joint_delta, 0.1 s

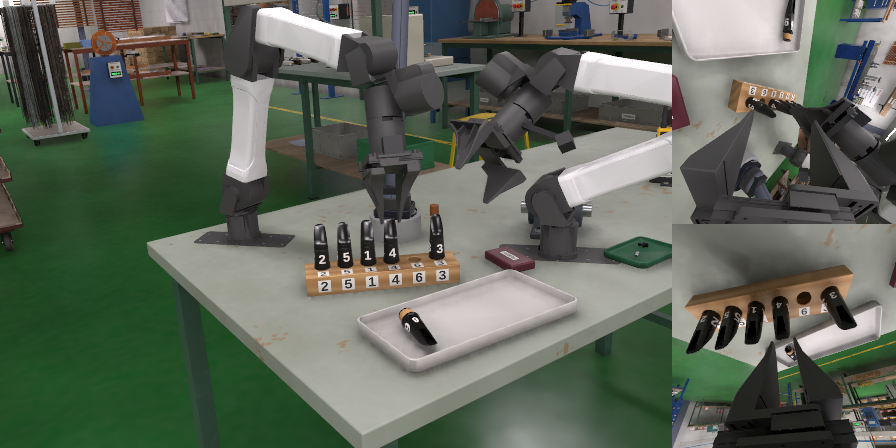R joints 68 14 91 60 106 43, 212 39 112, 35 15 -93, -39 92 0, 25. L joints 104 -65 145 63 131 -55, 172 170 161, 53 -60 -60, 32 -52 79, 75. Camera 1154 256 436, -90 -29 -33, -29 95 -7

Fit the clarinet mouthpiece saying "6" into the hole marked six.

R482526400558492469500
